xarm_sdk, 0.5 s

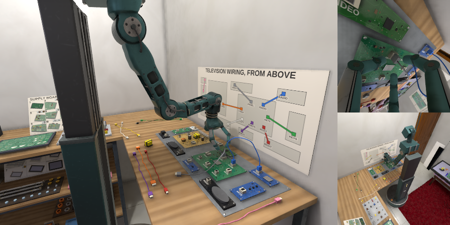R 505 32 865, 9 -55 -83, 16 -82 55, 43, tips 0 -27 152, 27 15 153, -27 15 152. Base. Camera 97 -704 1294, 19 94 -28, 98 -22 -5
arm.set_servo_cartesian([505.4, 32.4, 865.3, 146.5, 0.9, 10.4])
arm.set_gripper_position(244)
arm.move_thumb(0.0, -27.2, 152.1)
arm.move_index(26.7, 15.4, 152.6)
arm.move_middle(-26.6, 15.3, 152.1)
base.move(0.0, 0.0, 0.0)

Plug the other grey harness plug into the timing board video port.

arm.set_servo_cartesian([501.1, 58.4, 927.8, 145.4, -0.1, 13.0])
arm.set_gripper_position(201)
arm.move_thumb(0.0, -26.1, 152.2)
arm.move_index(22.6, 13.3, 152.5)
arm.move_middle(-22.4, 13.2, 152.1)
base.move(-0.1, 0.0, 0.0)
